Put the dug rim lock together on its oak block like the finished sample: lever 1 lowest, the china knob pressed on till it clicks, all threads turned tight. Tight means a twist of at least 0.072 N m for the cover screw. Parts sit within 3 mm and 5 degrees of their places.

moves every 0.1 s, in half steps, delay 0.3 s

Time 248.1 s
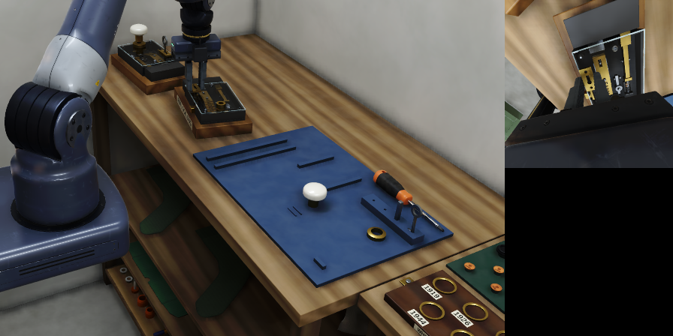C532 R477673611500600500595500531020e448568547

hold
R502496494
hold
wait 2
R501500498
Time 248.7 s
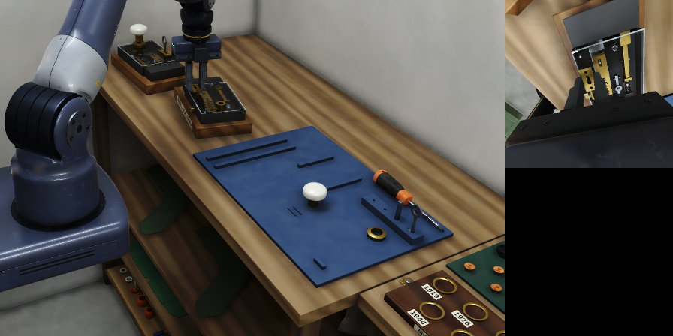C532 R478672611500600500595500531020e449568547

R501504498
R501506498
R499504498
R499502498
R499504498
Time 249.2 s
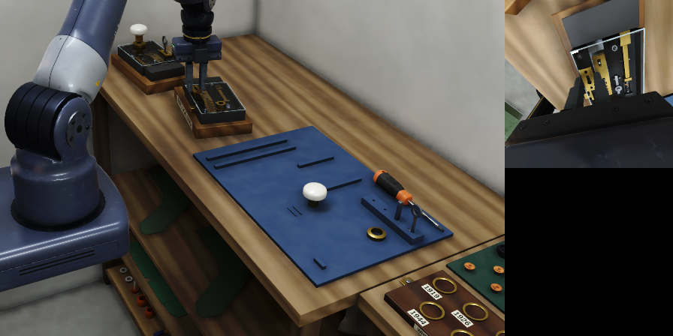C532 R478673611500600500595500531020e449568547

hold
R501502496
hold
R501502498
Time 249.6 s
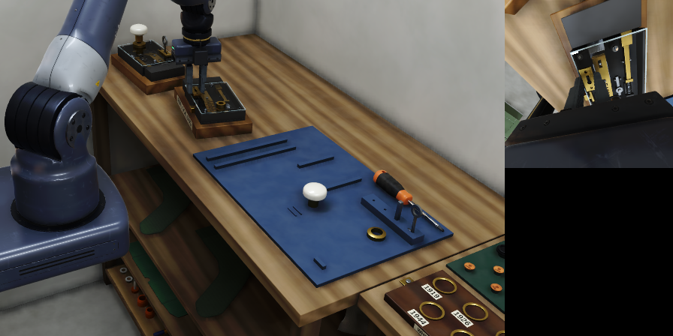C532 R478674611500600500595500531020e449568548

hold
hold
R499498498500500500510
R499498498500500500505
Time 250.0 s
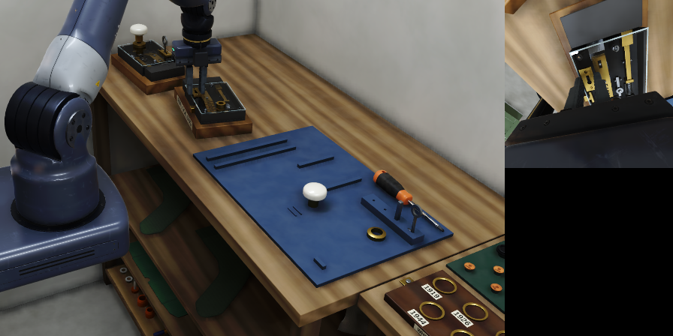C532 R478675611500600500595500531020e449568548

hold
hold
hold
hold
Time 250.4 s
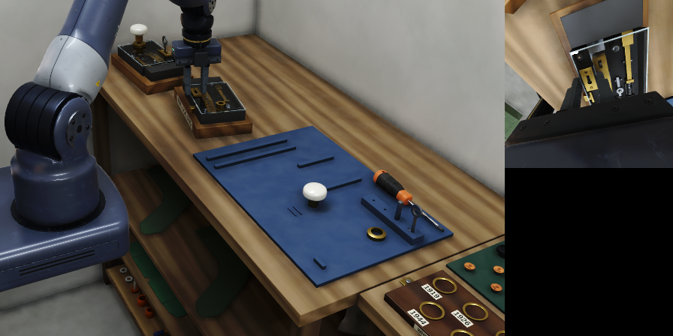C532 R478675611500600500595500531025e449569548

R501488496
R504476493500502500521
R514474479500504500500
R529478462500504500500
R552486437500508500500
R570494413500512500500
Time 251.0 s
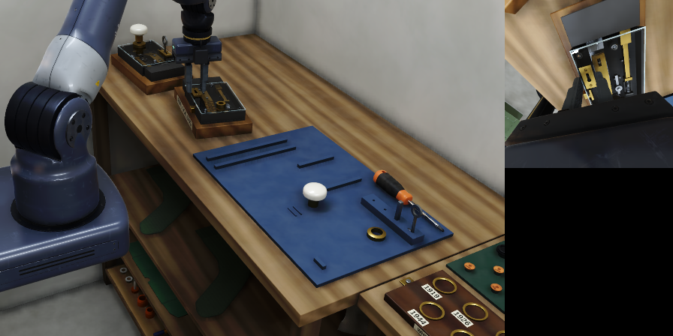C532 R478673610500600500595500530027e449567547

R581498397500514500500
R581498395500514500500
R584498392498516499500
R584498392498516499500
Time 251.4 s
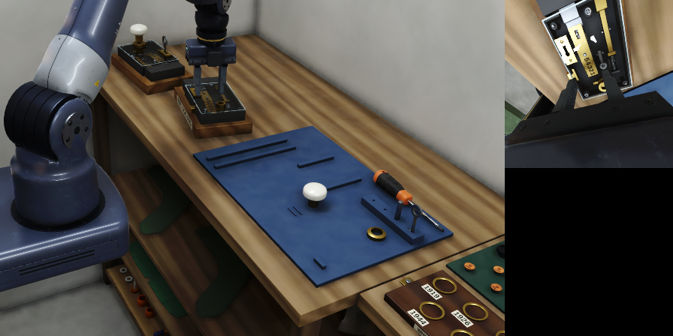C532 R489670597500600500597500524046e453563539

R584500392500514500500
R584498394501514498500
R586498392499514498500
R586498392498514499500
